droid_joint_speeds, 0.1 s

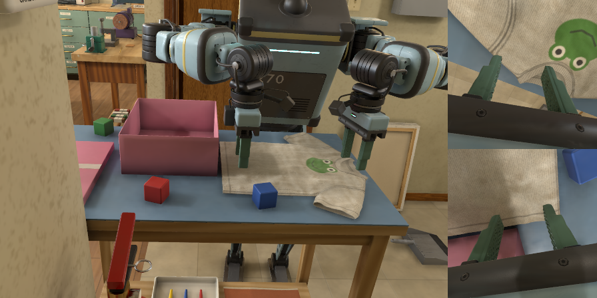R joints 126 25 -92 75 95 -92 -45, 604 -151 67, -1 0 -100, 100 9 -1, 52. L joints 121 22 -85 80 90 -96 -15, 578 106 65, 0 0 -100, -96 -28 0, 52. Torso joints 365. Base. Camera 1342 -193 434, -90 0 -43, -3 100 5

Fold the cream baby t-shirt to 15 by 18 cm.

[-0.12, -0.02, -0.05, -0.06, -0.06, 0.10, -0.05, 0.55, 0.02, -0.02, -0.22, -0.09, 0.08, 0.19, -0.53, 0.55, 0.017, 0.000, 0.000, 0.00]
